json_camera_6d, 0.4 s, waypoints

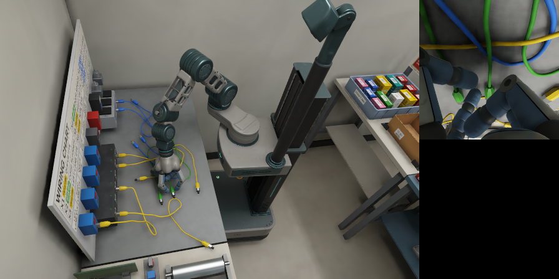R -170 200 1222, 4 88 47, 90 17 -40, 43, tips 0 -31 128, -24 0 98, 0 31 157, -31 0 157. Base. Camera 1916, 10 -63 -77
{"arm": {"position": [-0.170, 0.200, 1.222], "rotation": [0.430, -0.440, 0.789, 0.902, 0.166, -0.399], "gripper": 0.043, "thumb": [0.000, -0.031, 0.128], "index": [-0.024, 0.000, 0.098], "middle": [0.000, 0.031, 0.157], "ring": [-0.031, 0.000, 0.157]}, "base": [0.000, 0.000, 0.000]}

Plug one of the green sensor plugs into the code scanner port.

{"arm": {"position": [-0.170, 0.201, 1.224], "rotation": [0.430, -0.439, 0.789, 0.902, 0.168, -0.399], "gripper": 0.042, "thumb": [0.000, -0.031, 0.128], "index": [-0.023, 0.000, 0.098], "middle": [0.000, 0.028, 0.158], "ring": [-0.029, 0.000, 0.158]}, "base": [0.000, 0.000, 0.000]}
